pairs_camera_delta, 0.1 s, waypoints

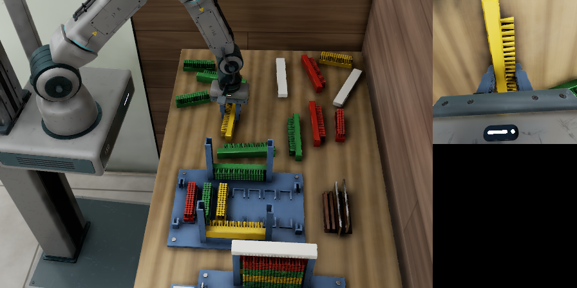R 44 -90 1555, 4 66 75, -98 -11 14, 33. Base. Camera 1928, -4 -66 -75

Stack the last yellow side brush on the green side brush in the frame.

position x=-1 y=-10 z=-26 rotation rx=+0.3 ry=+0.1 rz=-0.1 grip=-33 | base forward=+0 left=+0 turn_left=+0.0
